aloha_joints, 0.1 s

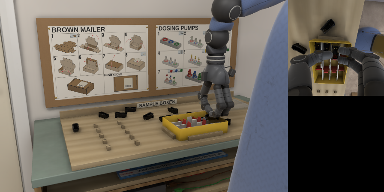R joints 132 37 -120 131 -66 23 4, 569 -157 71, -1 1 -100, -100 6 1, 14, tips 0 -21 159, 15 15 160, -15 15 160. Torso joints 482. Base. Camera -125 426 364, 88 -41 -25, -42 -91 -1
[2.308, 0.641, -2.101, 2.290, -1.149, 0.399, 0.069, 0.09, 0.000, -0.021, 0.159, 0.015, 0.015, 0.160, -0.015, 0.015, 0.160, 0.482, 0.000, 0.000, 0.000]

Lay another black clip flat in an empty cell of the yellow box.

[2.296, 0.637, -2.114, 2.295, -1.136, 0.377, 0.075, 0.00, 0.000, -0.014, 0.155, 0.015, 0.010, 0.157, -0.015, 0.010, 0.158, 0.482, 0.000, 0.000, 0.000]
